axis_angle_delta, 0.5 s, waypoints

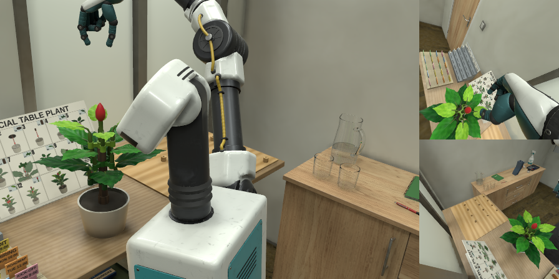R 497 -392 575, 0 0 -100, 92 38 0, 24, tips 15 20 125, 15 74 125, 6 43 74, -10 40 66, -21 39 60. Base. Camera -237 531 823, 37 -84 -40, -90 -43 6

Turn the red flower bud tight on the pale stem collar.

done
